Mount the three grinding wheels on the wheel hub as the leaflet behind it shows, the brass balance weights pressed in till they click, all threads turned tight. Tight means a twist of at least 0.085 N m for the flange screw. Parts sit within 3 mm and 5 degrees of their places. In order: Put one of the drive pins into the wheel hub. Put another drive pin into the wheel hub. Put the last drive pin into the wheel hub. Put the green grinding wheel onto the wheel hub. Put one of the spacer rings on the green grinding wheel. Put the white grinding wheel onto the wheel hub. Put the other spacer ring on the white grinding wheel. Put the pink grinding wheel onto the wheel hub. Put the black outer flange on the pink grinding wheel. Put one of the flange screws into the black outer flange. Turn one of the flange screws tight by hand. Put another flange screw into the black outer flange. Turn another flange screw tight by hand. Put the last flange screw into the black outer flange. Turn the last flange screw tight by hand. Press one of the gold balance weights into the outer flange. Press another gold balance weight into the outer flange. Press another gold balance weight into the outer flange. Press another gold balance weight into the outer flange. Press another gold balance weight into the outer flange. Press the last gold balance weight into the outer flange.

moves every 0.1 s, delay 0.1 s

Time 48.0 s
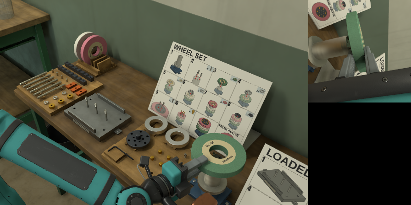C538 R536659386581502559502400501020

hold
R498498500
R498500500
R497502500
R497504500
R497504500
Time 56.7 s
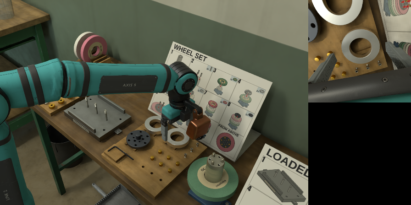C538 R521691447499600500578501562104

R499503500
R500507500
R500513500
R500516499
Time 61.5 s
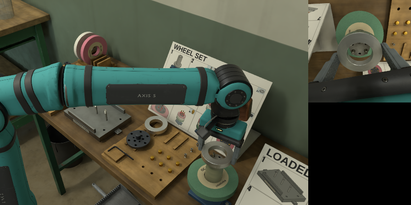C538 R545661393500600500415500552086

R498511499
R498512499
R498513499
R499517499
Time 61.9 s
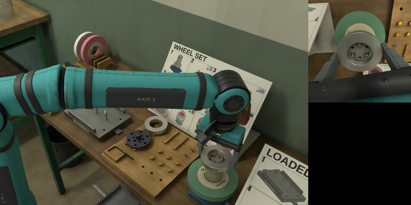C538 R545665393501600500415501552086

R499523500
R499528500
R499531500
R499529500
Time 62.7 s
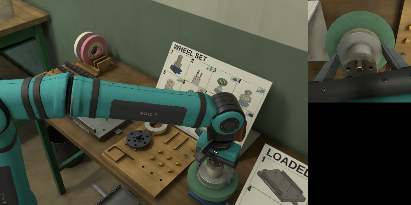C538 R545681393501600500415501552086

R499501500
hold
hold
R499499500500500500516
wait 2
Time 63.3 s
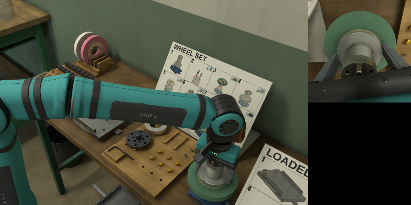C538 R545682393501600500415501552090

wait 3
R499494499
R499486499
R499471499
R499454500
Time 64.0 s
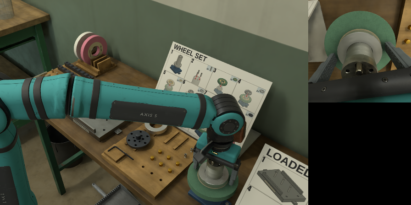C538 R545681393501600500415501552102

R494445506500497500500
R486445519500493500500
R475455534500488500500
R466466549500484500500
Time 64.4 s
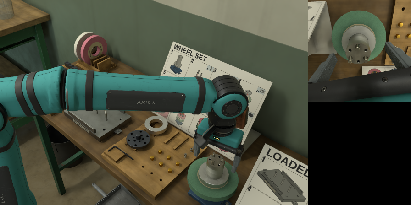C538 R544667394501600500414501550102

R460476559500481500500
R457484564500479500500
R455490566500477500500
R454494567500475500500
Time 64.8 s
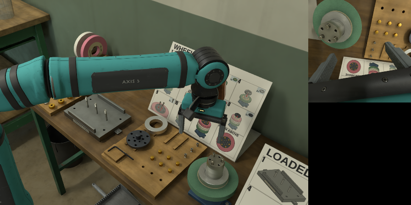C538 R533657411501600499406501533102

R454496567501474501460
R454497568501472501460
R455498568501471501460
R454499568501470500469
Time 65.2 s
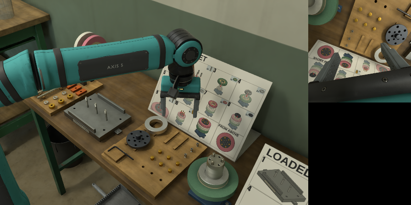C538 R519656433501600499400501505075

R454499568501469500500
R454499567501467500500
R454499568501466501500
R455500568501466501500
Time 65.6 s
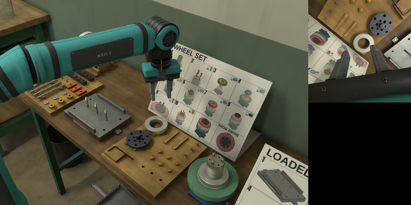C538 R505656454501600500404501472044

R454500568501466501500
R455500568501465501500
R454499568501464500500
R455499568500464500500
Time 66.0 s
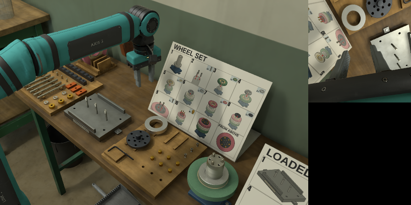C538 R491656476501600500421501438044

R454499568500464500500
R454500568500465501500
R455500568501465501500
R455500568501465501500
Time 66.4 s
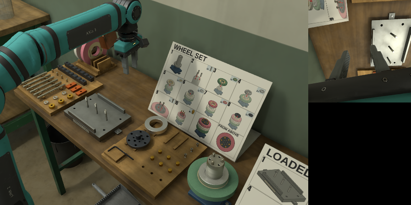C538 R476655497501600500451500413044

R455500568501465501500
R454500568500465501500
R455500568500466501500
R455500568500467500500
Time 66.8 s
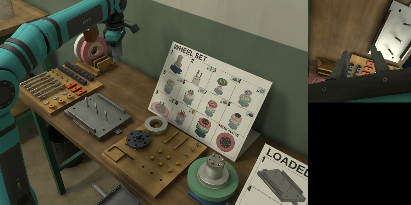C538 R462656519501600500487500401044

R455499568501468500500
R455500568501469500500
R455500568500470501500
R455500568500472501500
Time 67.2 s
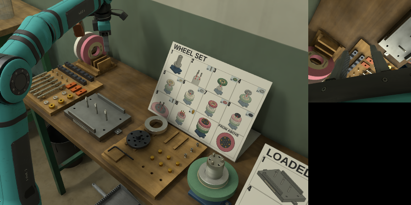C538 R448655541501600500523500403044

R455499568500473501500
R455499567501475500500
R456499566501476500500
R456500566501478500500
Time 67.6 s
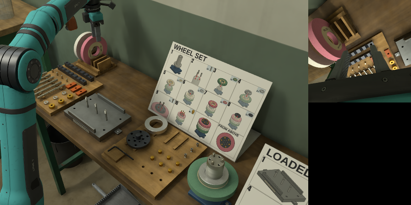C538 R434655563500600500551500414044

R457500564500480500500
R460500561500483500500
R468502548500488500500
R480508529
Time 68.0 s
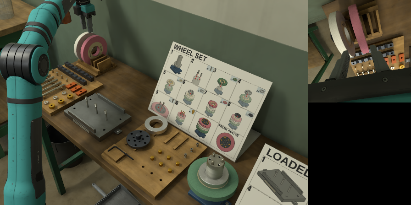C538 R420656584501600500570499428044

R491509512501497501500
R498507502
hold
hold
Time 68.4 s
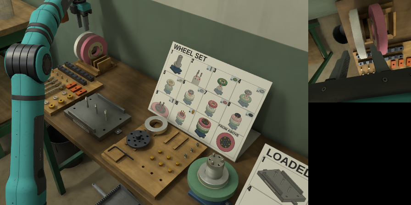C538 R415658591500600500574500433044

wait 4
R501498498
R502497498
hold
hold
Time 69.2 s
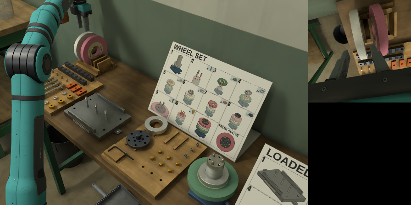C538 R415659591500600500574500433044

hold
hold
R501506499
R502514499
R503523500
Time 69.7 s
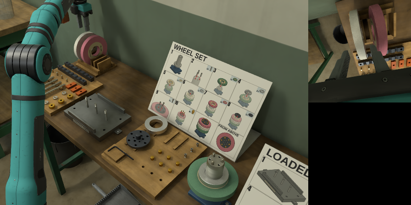C538 R415659591500600500574500433044

R503527500
R502525500
R501520499
R500512499
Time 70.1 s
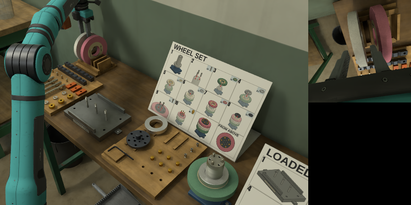C538 R416667592500600500574500433044

hold
hold
hold
hold
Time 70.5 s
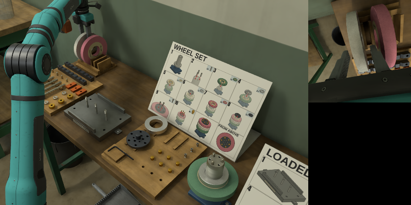C538 R416671592500600500574500433044

R501498499500500500460
R501498499500500500460
R501498499500500500462
hold
hold
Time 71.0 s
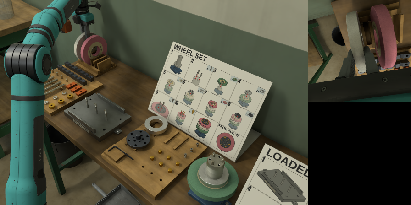C538 R416671592500600500574500433020

hold
R500494499
R501487499
R501478499
R500469498
R500461497
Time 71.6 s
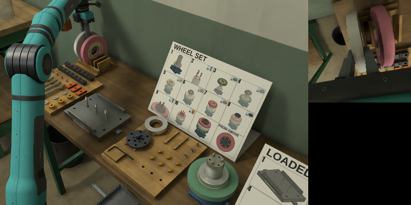C538 R416668592500600500574500433020

R500458498
R500451499
R501442499
R501433497501502500500
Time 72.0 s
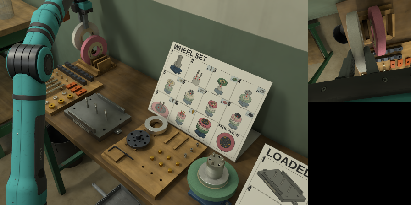C538 R416655592500600500574500433020

R502429492501507501500
R504433486503514502500
R506444480504523503500
R509456473505530503500
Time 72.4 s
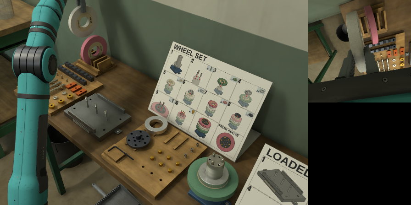C538 R417634590499600501568502427020

R511463466506534503500
R513470461507535503500
R515473456508535503500
R517476451508535502500
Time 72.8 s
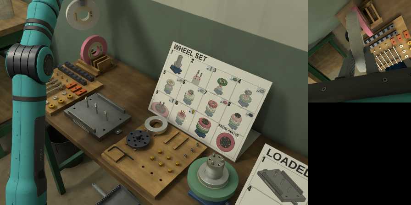C538 R420623580497600508537509407020

R519478447508535501500
R522480443508535501500
R524483440509534500500
R525485437509532500500
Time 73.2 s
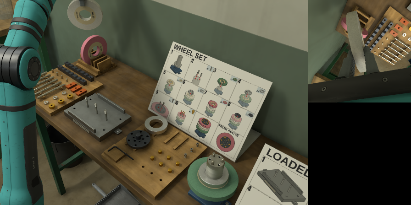C538 R426618564501598517499517402020

R527487435509531498500
R528488434509529498500
R530490433509528497500
R531492432509527496500
